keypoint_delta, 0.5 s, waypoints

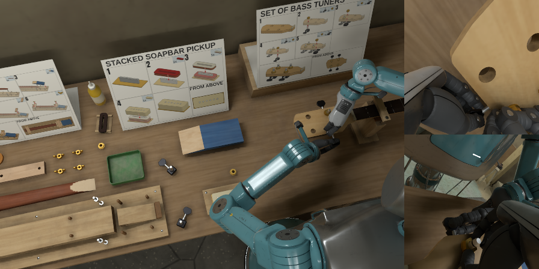R 438 1122 464, -2 100 -3, -56 -3 -83, 7, tips 18 31 105, 18 62 106, 7 43 72. L 449 1141 417, 92 10 38, 8 -100 5, 0, tips 15 -39 124, 24 -54 125, 6 -54 125. Base. Camera 1273, 0 93 36, 100 0 0

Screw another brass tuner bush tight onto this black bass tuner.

R502502500499499492498500511t502514494i503485494m500500497 L500500500500499500500499500t500486495i498509496m500506497 B500500500
